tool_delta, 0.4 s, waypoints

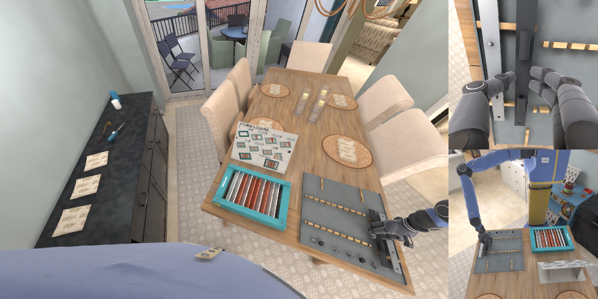R 832 931 189, 0 100 0, -93 0 37, 25, tips 0 -26 177, 15 22 178, -15 22 178. Base. Camera 974, -1 76 65, 100 1 0

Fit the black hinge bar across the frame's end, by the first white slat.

R498522430500500499485t500510497i500494498m500494498 B500500500
